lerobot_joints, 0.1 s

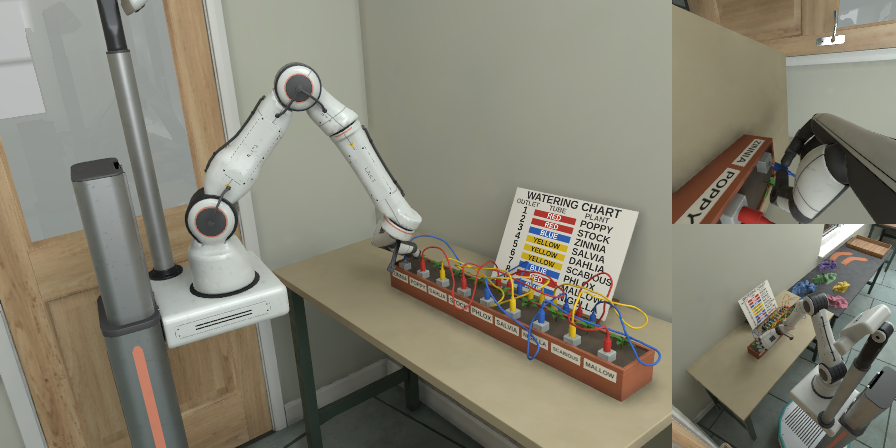R joints 16 35 119 -78 -69 -13, 616 61 911, 72 26 -65, -34 94 0, 0, tips 27 52 154, 26 79 157, 9 64 89, -15 61 79, -32 60 72. Torso joints 589. Base. Camera -164 -1283 1558, 36 87 -33, 90 -41 -10
{"j1.pos": 16.5, "j2.pos": 34.5, "j3.pos": 119.3, "j4.pos": -78.4, "j5.pos": -69.0, "j6.pos": -13.4, "grip.pos": 0, "thumb_x.pos": 26.8, "thumb_y.pos": 51.9, "thumb_z.pos": 154.3, "index_x.pos": 26.0, "index_y.pos": 79.5, "index_z.pos": 156.6, "middle_x.pos": 9.2, "middle_y.pos": 63.9, "middle_z.pos": 88.9, "ring_x.pos": -14.8, "ring_y.pos": 61.5, "ring_z.pos": 79.1, "little_x.pos": -31.5, "little_y.pos": 59.8, "little_z.pos": 71.8, "t1.pos": 588.8, "forward.pos": 0.0, "left.pos": 0.0, "turn_left.pos": 0.0}

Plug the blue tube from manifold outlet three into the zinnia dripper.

{"j1.pos": 16.6, "j2.pos": 34.7, "j3.pos": 119.5, "j4.pos": -78.3, "j5.pos": -69.0, "j6.pos": -13.8, "grip.pos": 0, "thumb_x.pos": 27.9, "thumb_y.pos": 58.4, "thumb_z.pos": 151.4, "index_x.pos": 26.9, "index_y.pos": 73.9, "index_z.pos": 153.9, "middle_x.pos": 9.2, "middle_y.pos": 63.9, "middle_z.pos": 89.1, "ring_x.pos": -14.7, "ring_y.pos": 61.5, "ring_z.pos": 78.6, "little_x.pos": -30.7, "little_y.pos": 59.7, "little_z.pos": 72.1, "t1.pos": 588.8, "forward.pos": 0.0, "left.pos": 0.0, "turn_left.pos": 0.0}
